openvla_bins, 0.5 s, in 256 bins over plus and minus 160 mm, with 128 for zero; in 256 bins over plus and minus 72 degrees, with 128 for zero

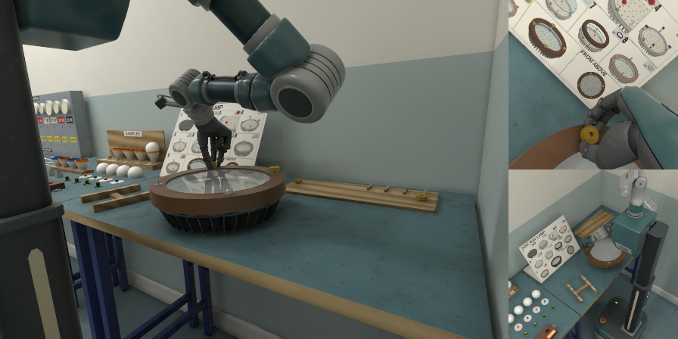R -117 -19 833, 4 98 21, 38 -21 90, 18, tips 15 30 124, 24 63 125, 6 63 125, -10 42 56, -22 42 51. Base. Camera 249, -5 -98 -21

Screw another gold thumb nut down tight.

127 128 128 130 175 138 8 128 129 128 128 128 128 128 128 128 128 129 128 128 128 128 128 128 128
